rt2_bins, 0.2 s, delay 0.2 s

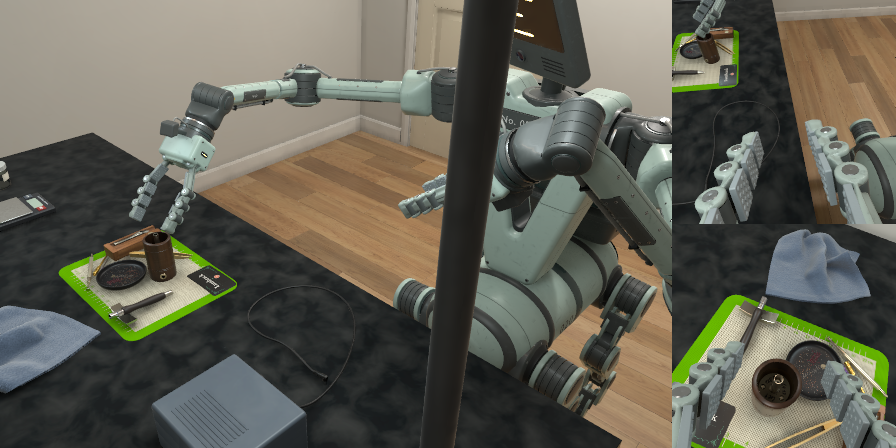R 718 -388 124, 71 16 -69, 21 -98 0, 70. L 552 75 274, -11 -78 -61, -98 0 18, 40. Camera 1125 486 644, -60 -61 -51, -71 70 -1

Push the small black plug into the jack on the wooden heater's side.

0 128 128 127 128 128 108 100 152 120 105 156 123 126 166
